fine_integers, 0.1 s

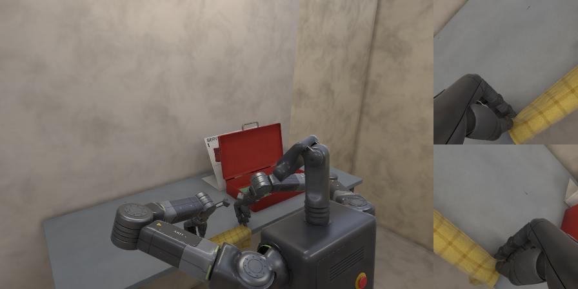R 470 -99 32, -16 -1 -99, 98 13 -16, 0, tips 16 40 125, 24 51 126, 4 48 126, -13 47 122, -27 49 109. L 469 116 31, -15 0 -99, -98 10 15, 0, tips 11 -40 124, 22 -49 125, 4 -53 126, -12 -47 122, -27 -49 110. Base. Camera -371 593 782, 78 -52 -34, -56 -83 -1
47046,-9946,3151,-19932,-22726,1655,0,1594,3982,12469,2440,5064,12580,424,4779,12591,-1263,4690,12176,-2739,4894,10941,46865,11608,3121,20259,-22435,-1526,0,1070,-4041,12444,2159,-4856,12508,367,-5281,12569,-1238,-4724,12191,-2712,-4930,10954,0,0,0

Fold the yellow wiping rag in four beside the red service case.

51398,-9905,2811,-19817,-22606,1818,0,1731,6260,11526,1966,3629,11942,479,4095,12220,-1261,4639,12171,-2741,4843,10936,51190,11665,2830,20123,-22291,-1749,2,1794,-6433,11437,1992,-3590,11950,487,-4513,12202,-1238,-4718,12191,-2704,-4927,10954,-2,0,2
